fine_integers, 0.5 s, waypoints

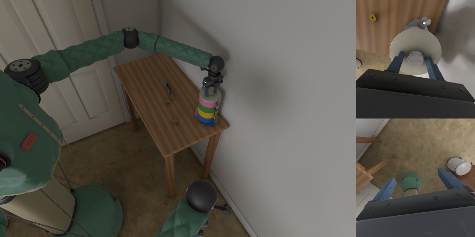R 760 -308 326, 0 0 -100, 0 -100 0, 110. L 944 411 226, 0 0 -100, 91 42 0, 58. Base. Camera 672 -508 1129, 5 63 -78, 100 -6 2
76021,-30836,32573,31410,-1,-27,11000,94352,41144,22554,-16849,-26491,-70,5791,0,0,0

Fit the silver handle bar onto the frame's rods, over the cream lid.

76082,-30885,32514,31409,0,-28,11000,91897,43624,27317,-16958,-26407,-64,3191,-2,4,7
